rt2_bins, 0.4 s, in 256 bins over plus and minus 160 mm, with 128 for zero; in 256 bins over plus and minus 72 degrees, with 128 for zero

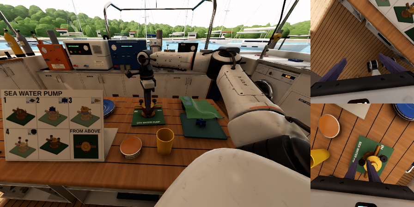R 507 -391 110, 0 0 -100, 87 -49 0, 34. L 469 260 160, 0 0 -100, 0 -100 0, 128. Base. Head -46 33. Camera 132 -64 446, 58 -61 -54, -72 -69 0

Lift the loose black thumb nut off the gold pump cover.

0 128 128 128 128 128 129 255 128 128 128 128 128 128 0 128 128 128 128 128
